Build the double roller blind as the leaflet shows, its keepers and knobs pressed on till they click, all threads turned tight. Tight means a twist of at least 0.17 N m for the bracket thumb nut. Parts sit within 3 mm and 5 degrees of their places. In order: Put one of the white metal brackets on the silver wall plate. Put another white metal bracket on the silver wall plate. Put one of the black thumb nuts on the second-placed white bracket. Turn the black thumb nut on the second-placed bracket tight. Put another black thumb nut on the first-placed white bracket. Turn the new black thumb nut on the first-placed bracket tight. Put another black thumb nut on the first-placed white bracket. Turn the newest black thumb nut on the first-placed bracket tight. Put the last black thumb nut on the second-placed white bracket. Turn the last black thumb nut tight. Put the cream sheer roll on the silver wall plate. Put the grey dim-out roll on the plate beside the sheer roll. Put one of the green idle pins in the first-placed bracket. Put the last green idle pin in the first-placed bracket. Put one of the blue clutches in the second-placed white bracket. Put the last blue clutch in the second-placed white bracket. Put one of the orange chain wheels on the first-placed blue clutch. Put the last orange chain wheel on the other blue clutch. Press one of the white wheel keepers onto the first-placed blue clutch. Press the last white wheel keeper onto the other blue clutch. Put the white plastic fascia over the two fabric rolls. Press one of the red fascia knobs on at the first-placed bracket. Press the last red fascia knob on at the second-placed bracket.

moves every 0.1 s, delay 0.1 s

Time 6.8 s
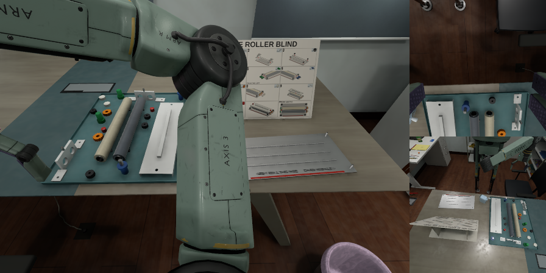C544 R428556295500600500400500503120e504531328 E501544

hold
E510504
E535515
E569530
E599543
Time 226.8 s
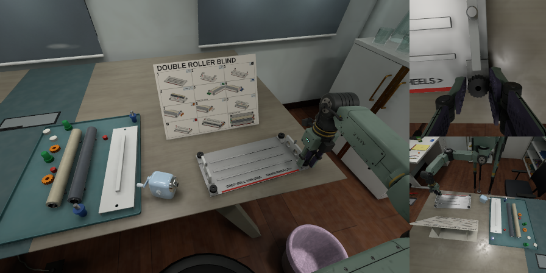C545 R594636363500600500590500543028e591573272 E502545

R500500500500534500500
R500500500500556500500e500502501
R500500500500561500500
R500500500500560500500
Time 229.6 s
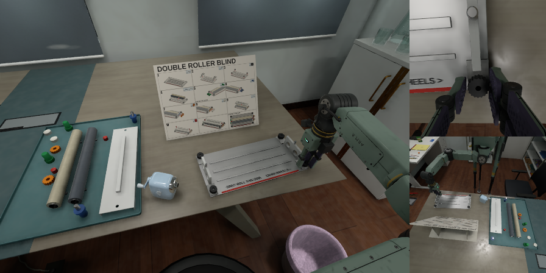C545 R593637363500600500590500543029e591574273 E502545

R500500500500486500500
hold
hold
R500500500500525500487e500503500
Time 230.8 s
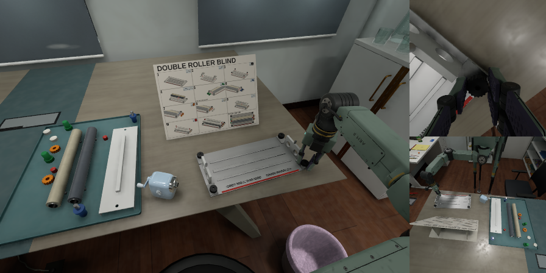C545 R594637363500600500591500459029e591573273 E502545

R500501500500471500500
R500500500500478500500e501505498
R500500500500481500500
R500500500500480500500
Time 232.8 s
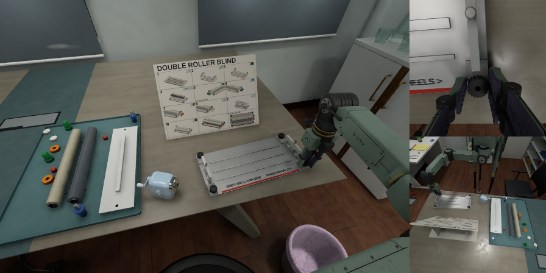C545 R594637363500600500590500543028e591573272 E502545

R500500500500534500500
R500500500500557500500e500502501
R500500500500559500500
R500500500500560500500
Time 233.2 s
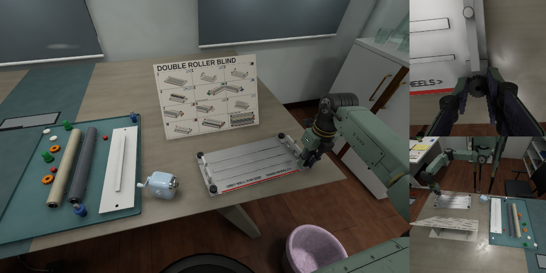C545 R594637363500600500600500499022e591574272 E502545

R500500500500553500507
R500500500500512500500
R500500499500467500500
R500499500500444500500
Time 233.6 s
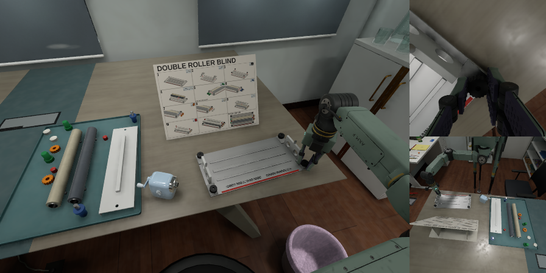C545 R594637363500600500591500459028e591573272 E502545

R500500500500440500500
R500500500500439500500
R500500500500447500487e501504499
R500500500500488500500
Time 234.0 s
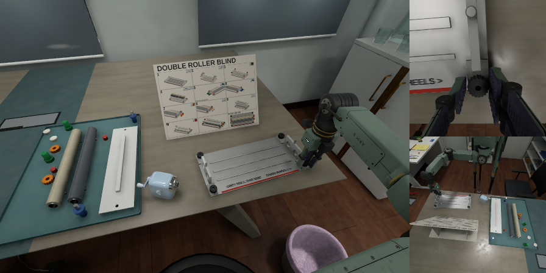C545 R594637363500600500590500543029e591574272 E502545

R500501500500533500500
R500501500500556500500
R500501500500561500500
R500501500500561500500
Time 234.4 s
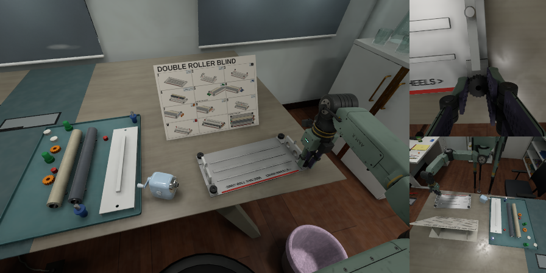C545 R593637363500600500600500499022e591574272 E502545

R501501500500553500510
R501501500500511500507
R500500500500467500500
R499499500500443500500
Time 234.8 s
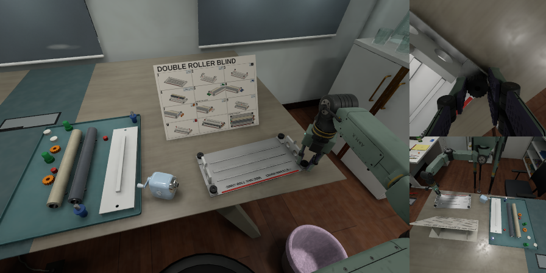C545 R594638363500600500591500459029e591574272 E502545

R500500500500440500500
R500500500500440500500e500502501
R500500500500447500487
R500500500500489500500
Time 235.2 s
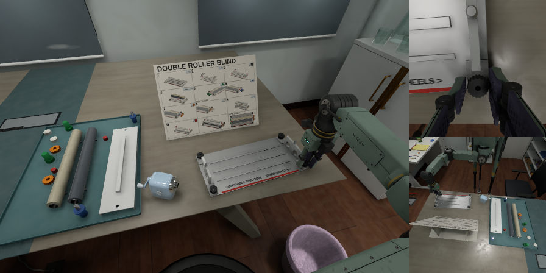C545 R593637363500600500590500543028e591574272 E502545

R500499500500533500500
R500500500500556500500
R500499500500561500500e500501501
R500499500500561500500
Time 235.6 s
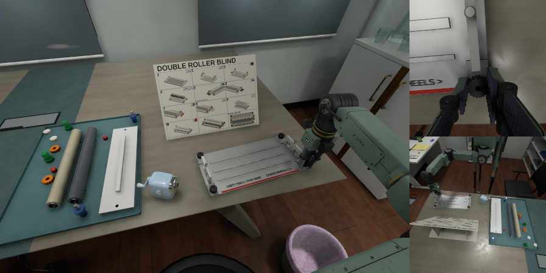C545 R593637363500600500600500499021e591574272 E502545

R500499500500553500510
R500499500500512500507
R500499499500468500500
R500500500500444500500
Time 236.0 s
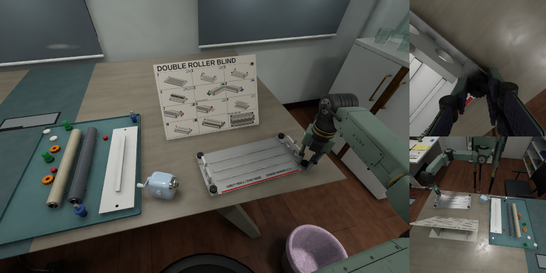C545 R594637363500600500591500459028e591574272 E502545

R500501500500440500500
R500501500500440500500
R500500500500447500487
R500500500500488500500e500503501
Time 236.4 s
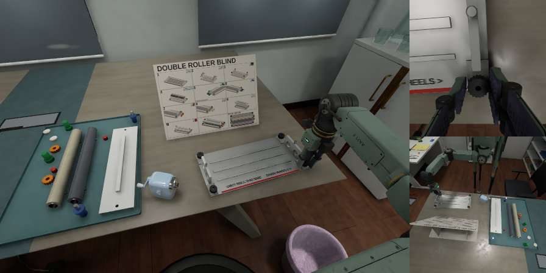C545 R594637363500600500591500542027e591574272 E502545

R500500500500533500500
R500500500500556500500
R500500500500561500500
R500500500500562500500
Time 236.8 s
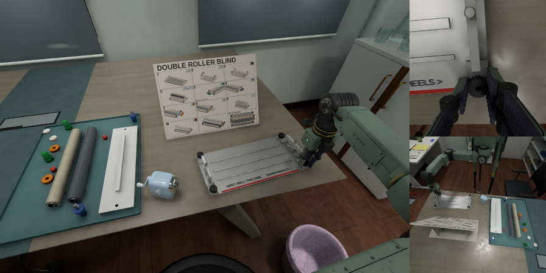C545 R594637363500600500600500499021e591573272 E502545

R500500499500553500510
R500500499500512500507
R500500499500467500500
R500500500500444500500
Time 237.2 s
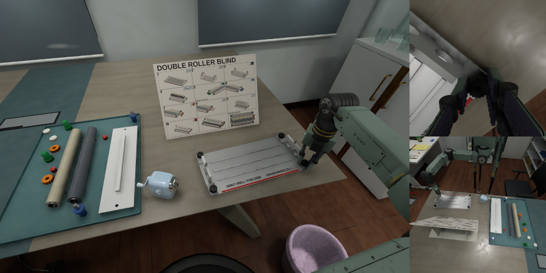C545 R594637363500600500591500459028e591573272 E502545

R500500500500439500500
R500500500499438500500e500504501
R500500500500444500500
R500500501500465500500
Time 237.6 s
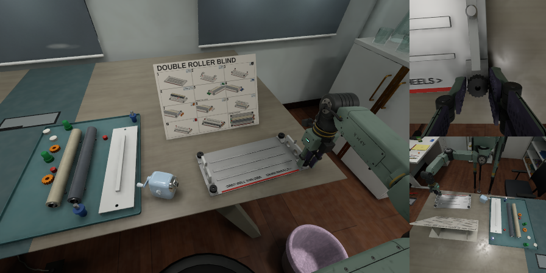C545 R594637363500600500590500544028e591575272 E502545

R500500500500486500500
hold
R500500500
R500500500500505500487
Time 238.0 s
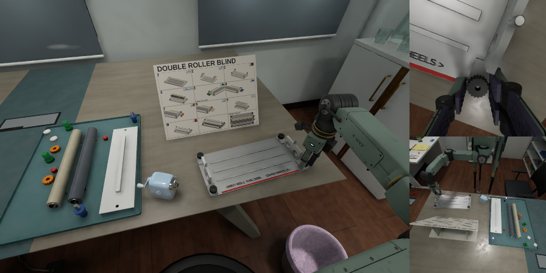C545 R594637363500600500578500562028e591575272 E502545

R500500500500525500500
R500500500500547500500
R500500500500559500500
R500500500500561500500
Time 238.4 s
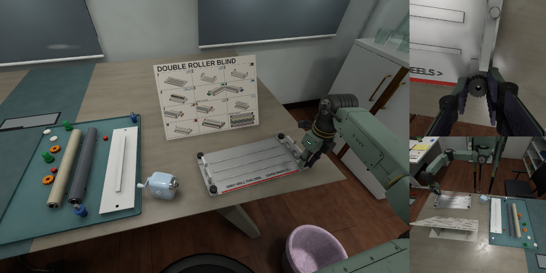C545 R594637363500600500598500520022e591574272 E502545

R500500500500560500500
R500500500500552500507
R500500500500511500500
R500500500500468500500
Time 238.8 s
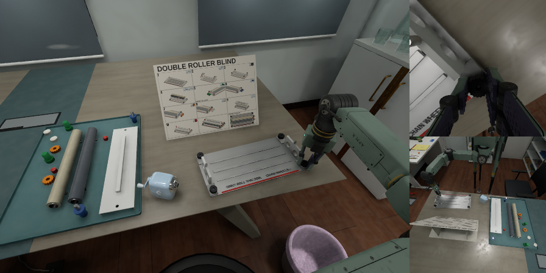C545 R593638363500600500585500447025e591574272 E502545

R500500500500444500500e500503500
R500500500500439500500
R500500500500439500500
R500499500500447500487
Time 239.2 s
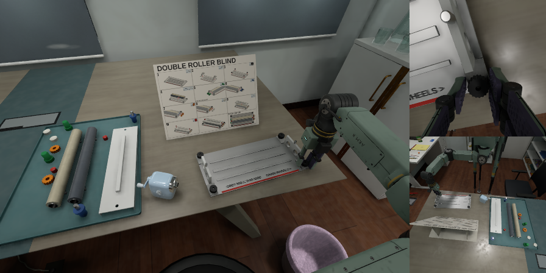C545 R593637363500600500597500523029e591574272 E502545

R500500500500489500500
R500500500500532500500
R500500500500556500500
R500500500500560500500
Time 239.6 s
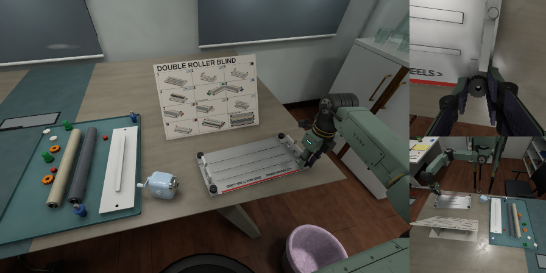C545 R593637363500600500598500522022e591573272 E502545

R500500500500562500500
R500500500500555500510
R500500499500528500507e501505500
R500500499500498500500
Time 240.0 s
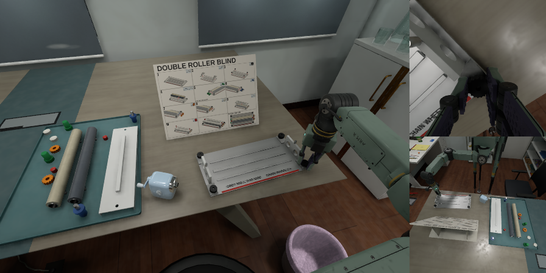C545 R593637363500600500583500444023e591574272 E502545

R500500500500483500500
R500500500500480500500
R500500500500480500500
R500500500500477500500
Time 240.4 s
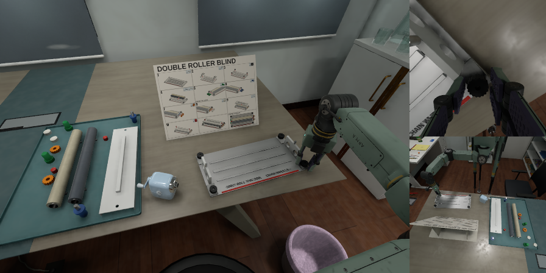C545 R594637363500600500593500464032e591575272 E502545

R500500500500463500500
R500500500500448500500
R500500500500441500500
R500500500500448500487
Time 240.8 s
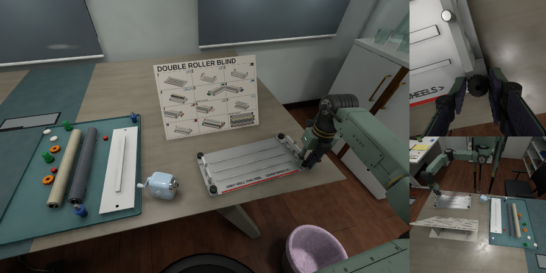C545 R594637363500600500597500522029e591574272 E502545

R500500501500488500500
R500500500500533500500
R500500500500555500500
R500500500500561500500e500501501
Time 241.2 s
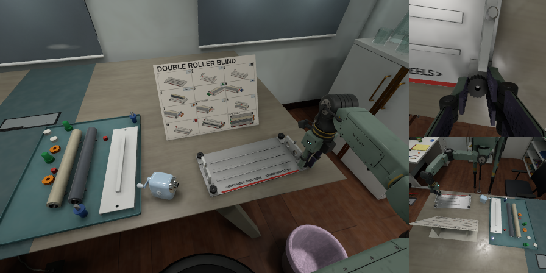C545 R594638363500600500598500521022e591574272 E502545

R500500500500561500500
R500500500500555500510
R500500500500527500507
R500500500500499500500
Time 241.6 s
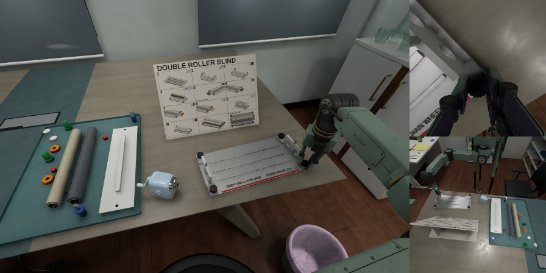C545 R594637363500600500583500444026e591573272 E502545

R500500500500483500500
R500500500500479500500
R500500500500480500500
R500500500500478500500
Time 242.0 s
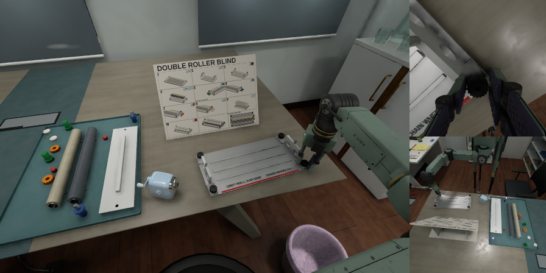C545 R594637363500600500593500464029e591573272 E502545

R500500500500463500500
R500500500500448500500e500503501
R500500500500442500500
R500500500500448500487
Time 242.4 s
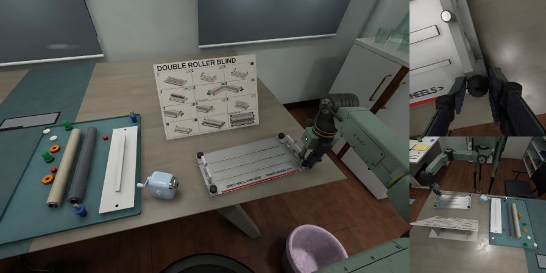C545 R594637363500600500597500523029e591574272 E502545

R500500500500489500500
R500500500500533500500
R500500500500556499500
R500500500500560499500
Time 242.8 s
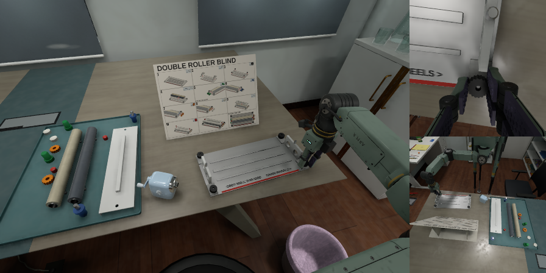C545 R594637363500600500598500520022e591573272 E502545

R500500500500560500500e501503500
R500500500500553500510
R500500500500512500507
R500500499500467500500
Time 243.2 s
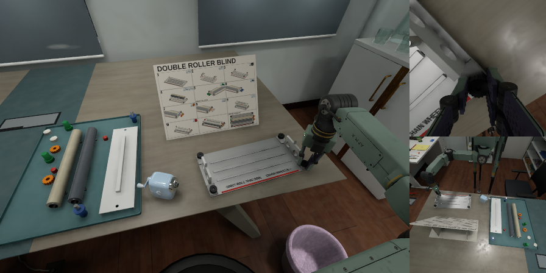C545 R594638363500600500585500447025e591575272 E502545

R500500500500445500500
R500500500500440500500
R500500500500439501500
R500500500500446501487
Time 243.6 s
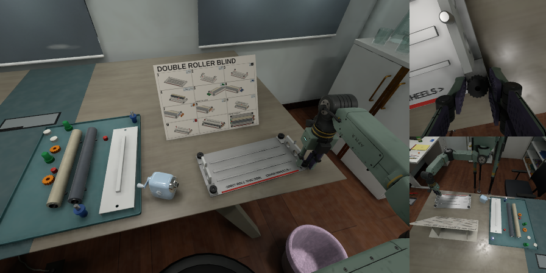C545 R594638363500600500598500522029e591574272 E502545

R500500500500487500500
R500500500500534499500
R500500500500556500500e500501502
R500500500500560500500
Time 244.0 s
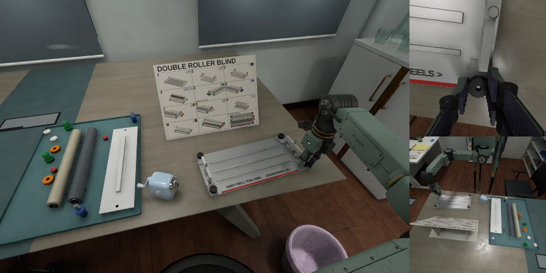C545 R593638363500600500598500520022e591574272 E502545

R500499500500560500500
R500499500500552500510
R501499500500511500507
R500499499500467500500
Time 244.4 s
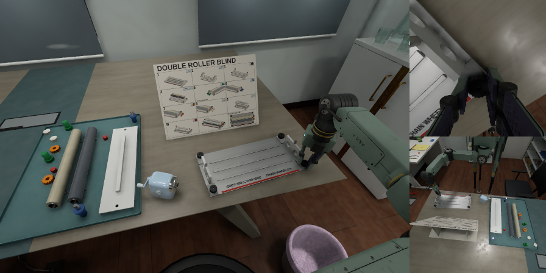C545 R593637363500600500585500447024e591573272 E502545

R500500500500445500500
R500501500500440500500e500504501
R500501500500439500500
R500500500500444500487
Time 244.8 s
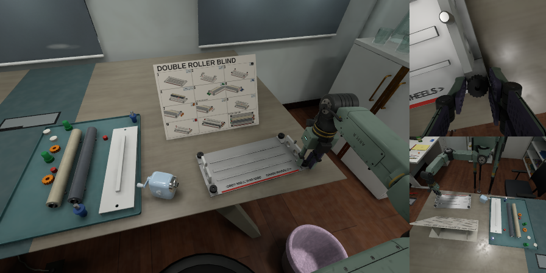C545 R594637363500600500597500522028e591574272 E502545

R500499500500472500500
R500500500500501500500
R500500500500517500500
R500500500500520500500
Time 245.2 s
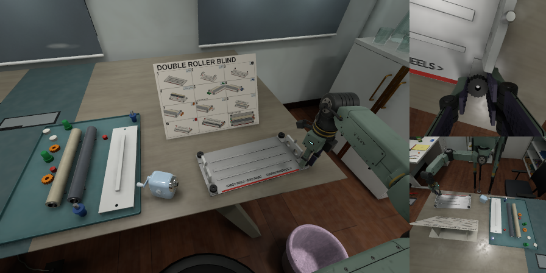C545 R594636363500600500587500549022e591573272 E502545

R500500500500521500500
R500500500500523500490
R500500500500537500500
R500500500500552500500
